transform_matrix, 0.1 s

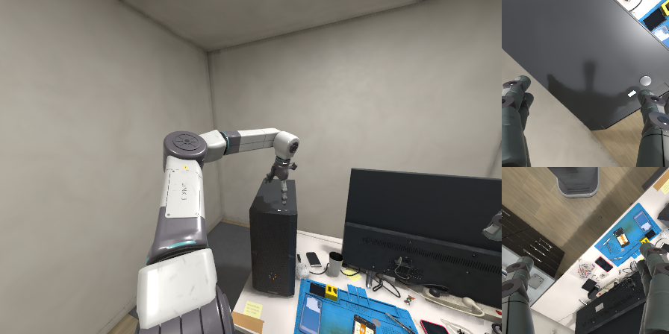R 409 66 1435, 0 0 -100, 0 100 0, 126, tips 0 -75 146, 12 74 147, -12 74 147. L 420 706 1269, -1 34 -94, 0 -94 -34, 126, tips 0 75 145, 12 -74 147, -12 -74 147. Camera 53 90 1573, 36 89 -26, 92 -39 -4
right matrix: -1.000 -0.001 -0.001 0.409 -0.001 1.000 -0.002 0.066 0.001 -0.002 -1.000 1.435; gripper: 0.126; thumb: 0.000 -0.075 0.146; index: 0.012 0.074 0.147; middle: -0.012 0.074 0.147
left matrix: 1.000 -0.004 -0.008 0.420 -0.001 -0.941 0.338 0.706 -0.009 -0.338 -0.941 1.269; gripper: 0.126; thumb: 0.000 0.075 0.145; index: 0.012 -0.074 0.147; middle: -0.012 -0.074 0.147

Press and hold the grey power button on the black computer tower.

right matrix: -1.000 -0.001 -0.001 0.411 -0.001 1.000 -0.001 0.067 0.001 -0.001 -1.000 1.434
left matrix: 1.000 -0.003 -0.007 0.429 0.000 -0.941 0.338 0.706 -0.007 -0.338 -0.941 1.253
